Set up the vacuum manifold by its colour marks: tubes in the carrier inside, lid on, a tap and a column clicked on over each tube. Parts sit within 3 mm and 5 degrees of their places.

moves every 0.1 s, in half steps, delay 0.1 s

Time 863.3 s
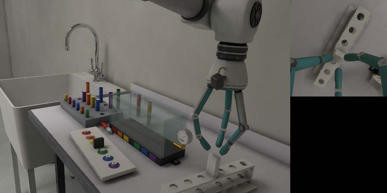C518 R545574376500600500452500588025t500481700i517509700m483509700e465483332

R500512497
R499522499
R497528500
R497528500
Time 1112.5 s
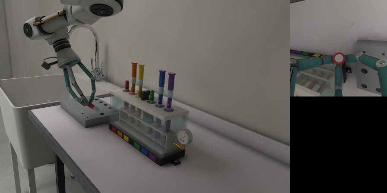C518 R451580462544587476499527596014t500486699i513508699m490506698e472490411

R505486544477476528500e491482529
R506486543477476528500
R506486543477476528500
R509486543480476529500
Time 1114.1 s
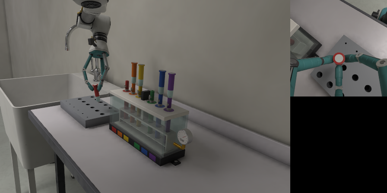C518 R455576489501585448427536558015t500486699i513508699m490506698e458486439

R501528507493486519500
R500526503495490515500m501499499
R497518500
hold
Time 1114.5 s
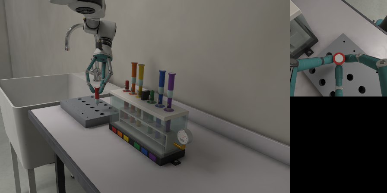C518 R455580491495583444418528549015t500486699i513508699m490506698e453490444

R496500498t500504499i495495498m501499500
Rt500505499i494494498m502498500
hold
hold
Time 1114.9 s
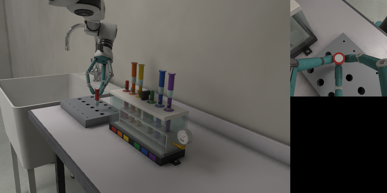C518 R455581491494582443417527548014t500486699i513508699m490506698e453491445

R499502499499506499500t500503499i496496498m501500499
R499508499497510497500
R497516497i497496499m499501500
R496522498499506499500t500502500
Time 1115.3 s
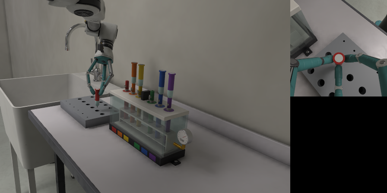C518 R456582491493582443418528550014t500486699i513508699m490506698e452492445

R496528498t500504499i496496498m501500500
R496530498m502499500
R497532500t500503499m501499500
R497530500i498496499m499500500
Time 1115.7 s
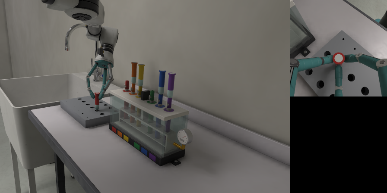C518 R455586491492581443420529552014t500486699i513508699m490506698e451495446

R497528500t500502499i498497499m498501500
R497524497i499498500
R497516497t500503499i497497499m501500500
Rt500504499i496496499m503499500
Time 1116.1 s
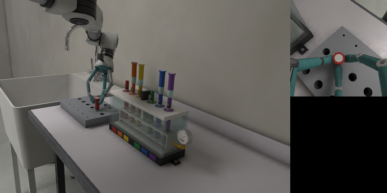C518 R455591491492581443420529552016t500485699i513508699m489506698e449498447

R497500500i495495498
hold
Rm501499499
hold
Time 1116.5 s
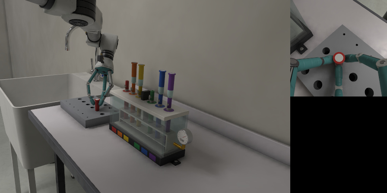C518 R455593491492582443420529552015t500486699i513508699m490506699e448499447

Rt500502500i498498500
Rt500501500i500500501m500500501
Rt500499500i501501500m499501501
Rt500498499i501501499m498501500
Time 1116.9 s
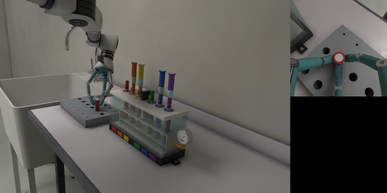C518 R455593491492582443420529552015t500486700i514508700m490506698e448499447

Rt500497500i502501499m497502500
Rt500497500i502501500m497502500
Rt500493500i505503500m493504500
Rt500494500m493504500
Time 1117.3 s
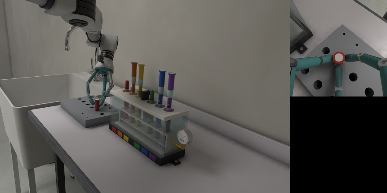C518 R455593491492582443420529552021t500483699i516509699m487508699e448499447

Rm495503501
Rm497501501
R496494498
R496490498
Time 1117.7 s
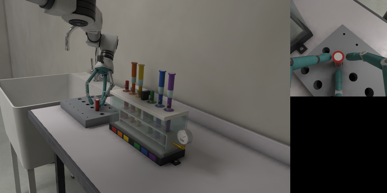C518 R455593491492582443420529552033t500477699i520512699m480512699e448499447

R497482500
R497470500
R499458499503500500500m500501500e516474494
R497450497506500500500e527464482
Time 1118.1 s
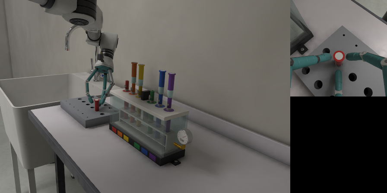C518 R455591491492582443420529552034t500477699i520512699m480511700e449498447

R497450494513500499500
R495456491523500496500
R496462487534500493500
R495468486543500494500
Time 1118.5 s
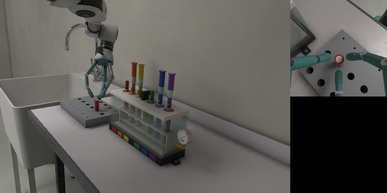C518 R455584491492584446420527553034t500477699i520512699m480512700e456491441

R495474483547500496500i499499500m502499500
R493480483548500494500t500505499i494496498m507496498
R494486484548500494500t500501500i499499500m502499500
R492492485546500494500t500502500i498499500m503498500
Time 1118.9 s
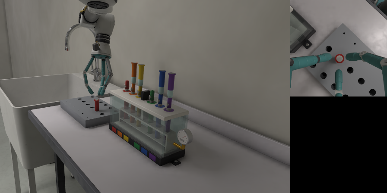C518 R456580490496596472420514559030t500478699i519511699m482511699e468486422

R492502488540500497500t500505499i494496499m506496498e531500405
R494510490531500496500t500501500i499499500m501499500
R495512494520500498500t500499501i502501501m496502501
hold
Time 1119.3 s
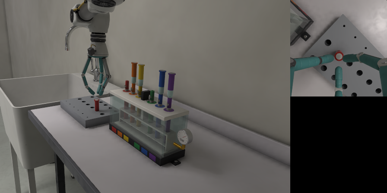C518 R455580489499600495421502561019t500482698i514507698m488507698e474485406

Rm497502501
hold
hold
R496504496501500499500
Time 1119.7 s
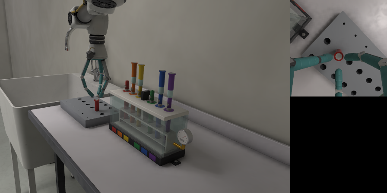C518 R455582489499600500421500561028t500479700i518510699m482511700e475486403

R496514493
R496532493
R496548496
R496554498
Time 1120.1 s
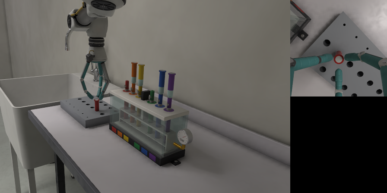C518 R455585489500600500421500561028t500479700i518510699m482511700e475487402

R497548500
R497530500
R497514500
hold
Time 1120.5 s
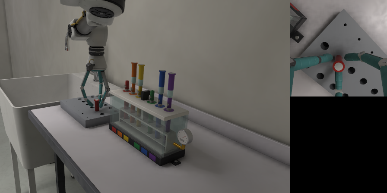C518 R455592489500600500421500561028t500479700i518510699m482511700e474491403

Rt500503500i498499500m503498500
Rt500505500i496498500m505497500
Rt500505500i496498500
Rt500505500i496498500m505497500
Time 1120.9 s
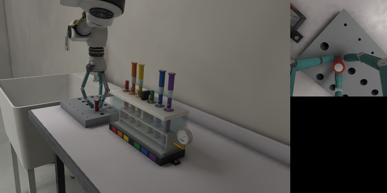C518 R455593489500600500421500561021t500483700i515508699m485508700e474492403

Rt500505500i496498500m504497500
Rt500502499i498499499m503498499
Rt500508497i491495496m510494496
Rt500513495i484491493m517490493
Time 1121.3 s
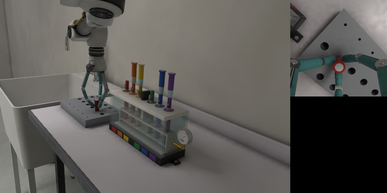C518 R455593489500600500421500561014t500487700i512507700m488507700e474492403

R497492500t500515494i482489492m519489491
R497470500i481489492m519489491
R497440500
R499410499500498500500e508458488
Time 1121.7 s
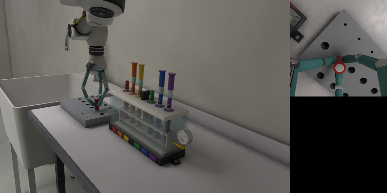C518 R455591489500600500421500561011t500489698i511507698m490506699e474491403

R502392493t500511496i485491494m515490493e510444481
R518382484497490500500t500510497m514491494
R533382474497482500500
R550386460496474498500
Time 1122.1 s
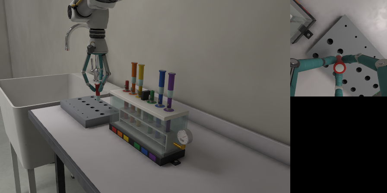C518 R457573487500600500419500558011t500489698i511506698m490506699e476483400

R559394452494470500500
R568398447494466500500
R573406443493464498500
R578410441493460498500e502462442
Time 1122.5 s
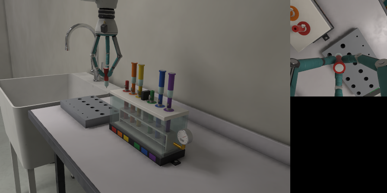C518 R467556479501600498410501543011t500488699i511506698m490506699e477475391

R580418439493460498500
R577432442493462501500
R568450447493466501500
R550478460494474500500
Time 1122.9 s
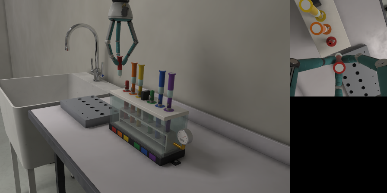C518 R481543469502600495402503522011t500488699i511506698m490506699e478470382

R531500475496484498500
R512508487499492499500
R503506495
hold
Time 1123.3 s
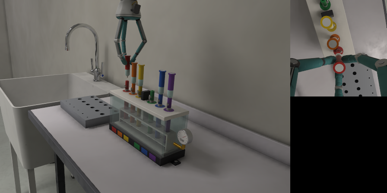C518 R487543465502600493401503513011t500488699i511506698m490506699e478470379

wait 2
R496500501501500501500
R497502500501500504500
R497506500503500506500
R497508500
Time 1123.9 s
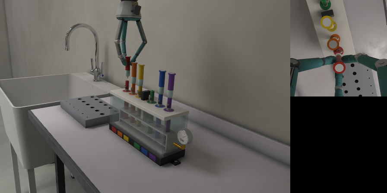C518 R487543465501600493401502512011t500488699i511506698m490506699e478470378

R497510500
R497510500
R497510500
R497510500
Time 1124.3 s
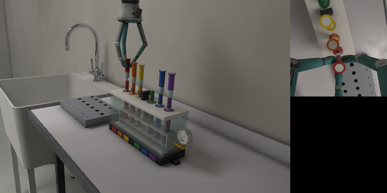C518 R487545465499600494401500512011t500488699i511506698m490506699e478471378

hold
hold
hold
R497500500
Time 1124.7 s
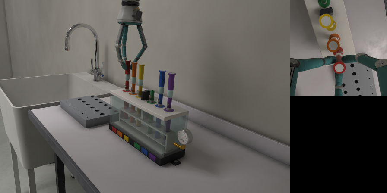C518 R487547465500600494401500512011t500488699i511506698m490506699e478472378

R497502500
R497510500
R496516498t500512496i483491493m517489492
R496524498t500514495i481490492m519488491
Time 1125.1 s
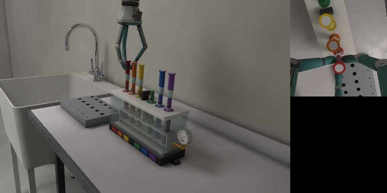C518 R487547465500600495401500512011t500488698i511506698m490506699e478472378

R496528498t500516494i479489491m521487490
R497530500
Rt500516494i479488492m521488491
R499516499
